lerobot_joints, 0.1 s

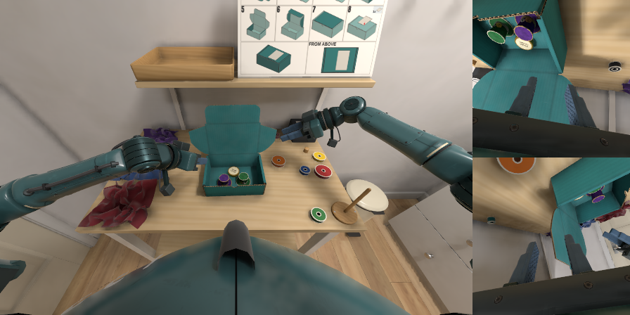R joints 66 49 -67 77 120 -59 -58, 576 -180 170, 21 78 -59, -95 31 6, 40. L joints 54 53 -66 128 39 -66 52, 472 130 147, 63 -31 -72, 39 92 -6, 43. Torso joints 378. Base. Head 0 46. Camera 110 0 528, 70 0 -72, 0 -100 0
{"right_j1.pos": 66.3, "right_j2.pos": 49.1, "right_j3.pos": -67.1, "right_j4.pos": 77.1, "right_j5.pos": 120.2, "right_j6.pos": -59.4, "right_j7.pos": -58.4, "right_grip.pos": 36, "left_j1.pos": 54.2, "left_j2.pos": 53.1, "left_j3.pos": -66.2, "left_j4.pos": 127.8, "left_j5.pos": 38.8, "left_j6.pos": -65.5, "left_j7.pos": 51.8, "left_grip.pos": 39, "t1.pos": 378.5, "forward.pos": 0.0, "left.pos": 0.0, "turn_left.pos": 0.0, "pan.pos": 0.0, "tilt.pos": 45.8}

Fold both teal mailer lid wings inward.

{"right_j1.pos": 66.3, "right_j2.pos": 49.1, "right_j3.pos": -67.1, "right_j4.pos": 77.1, "right_j5.pos": 120.1, "right_j6.pos": -59.4, "right_j7.pos": -58.3, "right_grip.pos": 36, "left_j1.pos": 54.7, "left_j2.pos": 62.2, "left_j3.pos": -65.4, "left_j4.pos": 125.5, "left_j5.pos": 52.3, "left_j6.pos": -51.3, "left_j7.pos": 35.0, "left_grip.pos": 39, "t1.pos": 378.5, "forward.pos": 0.1, "left.pos": 0.0, "turn_left.pos": 0.0, "pan.pos": -0.1, "tilt.pos": 45.8}
